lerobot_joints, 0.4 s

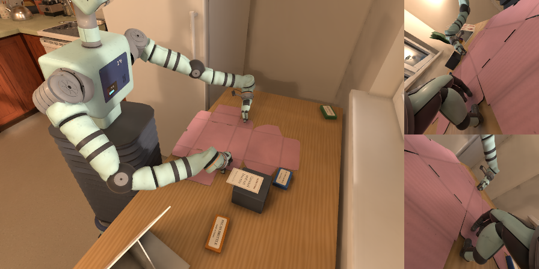R joints 44 27 -38 75 87 -58 -35, 552 -54 780, 19 13 -97, 26 95 18, 10, tips 14 23 90, 14 56 92, 5 36 62. L joints 59 26 22 19 85 -105 -83, 593 295 780, 14 -17 -98, -4 98 -18, 10, tips 14 -23 90, 14 -56 92, 5 -36 62. Torso joints 246. Base. Camera 621 -710 1497, -20 75 -63, 97 24 -2
{"right_j1.pos": 44.4, "right_j2.pos": 26.8, "right_j3.pos": -38.2, "right_j4.pos": 74.6, "right_j5.pos": 86.9, "right_j6.pos": -57.9, "right_j7.pos": -35.3, "right_grip.pos": 13, "right_thumb_x.pos": 14.2, "right_thumb_y.pos": 23.3, "right_thumb_z.pos": 90.1, "right_index_x.pos": 14.2, "right_index_y.pos": 56.3, "right_index_z.pos": 92.0, "right_middle_x.pos": 5.2, "right_middle_y.pos": 36.4, "right_middle_z.pos": 62.1, "left_j1.pos": 59.5, "left_j2.pos": 26.3, "left_j3.pos": 21.7, "left_j4.pos": 18.9, "left_j5.pos": 85.0, "left_j6.pos": -105.2, "left_j7.pos": -82.5, "left_grip.pos": 13, "left_thumb_x.pos": 13.9, "left_thumb_y.pos": -23.3, "left_thumb_z.pos": 89.5, "left_index_x.pos": 14.3, "left_index_y.pos": -56.2, "left_index_z.pos": 92.0, "left_middle_x.pos": 4.6, "left_middle_y.pos": -36.4, "left_middle_z.pos": 62.3, "t1.pos": 246.0, "forward.pos": 0.0, "left.pos": 0.0, "turn_left.pos": 0.0}

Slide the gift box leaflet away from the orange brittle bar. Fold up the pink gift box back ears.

{"right_j1.pos": 45.2, "right_j2.pos": 25.6, "right_j3.pos": -38.5, "right_j4.pos": 73.3, "right_j5.pos": 86.3, "right_j6.pos": -57.6, "right_j7.pos": -35.1, "right_grip.pos": 13, "right_thumb_x.pos": 14.6, "right_thumb_y.pos": 23.0, "right_thumb_z.pos": 90.4, "right_index_x.pos": 13.8, "right_index_y.pos": 56.8, "right_index_z.pos": 91.9, "right_middle_x.pos": 5.1, "right_middle_y.pos": 36.4, "right_middle_z.pos": 62.3, "left_j1.pos": 56.3, "left_j2.pos": 24.8, "left_j3.pos": 18.8, "left_j4.pos": 26.1, "left_j5.pos": 88.1, "left_j6.pos": -106.5, "left_j7.pos": -78.0, "left_grip.pos": 0, "left_thumb_x.pos": 14.7, "left_thumb_y.pos": -23.2, "left_thumb_z.pos": 90.3, "left_index_x.pos": 14.1, "left_index_y.pos": -55.6, "left_index_z.pos": 91.8, "left_middle_x.pos": 5.4, "left_middle_y.pos": -36.5, "left_middle_z.pos": 62.9, "t1.pos": 245.8, "forward.pos": -0.1, "left.pos": 0.1, "turn_left.pos": 0.0}
